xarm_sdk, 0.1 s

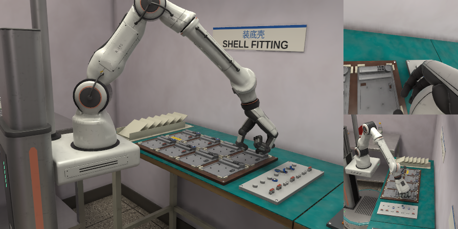R 574 -280 46, -18 22 -96, 81 -53 -27, 16, tips 25 40 155, 25 93 156, 9 62 106, -14 57 94, -30 55 84. Base. Camera -341 -998 456, 58 78 -23, 81 -59 2
arm.set_servo_cartesian([574.1, -280.1, 46.0, -164.3, -4.7, 55.6])
arm.set_gripper_position(103)
arm.move_thumb(24.6, 39.8, 154.7)
arm.move_index(24.7, 93.3, 156.1)
arm.move_middle(9.0, 61.9, 105.5)
arm.move_ring(-13.8, 56.8, 94.0)
arm.move_little(-29.9, 55.1, 84.4)
base.move(0.0, 0.0, 0.0)

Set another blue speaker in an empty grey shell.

arm.set_servo_cartesian([595.3, -315.0, 44.9, -165.3, -8.3, 63.0])
arm.set_gripper_position(100)
arm.move_thumb(24.7, 39.8, 154.6)
arm.move_index(24.6, 93.4, 156.0)
arm.move_middle(8.9, 61.9, 105.7)
arm.move_ring(-13.9, 56.9, 93.6)
arm.move_little(-29.5, 55.1, 84.4)
base.move(-0.1, 0.0, 0.0)
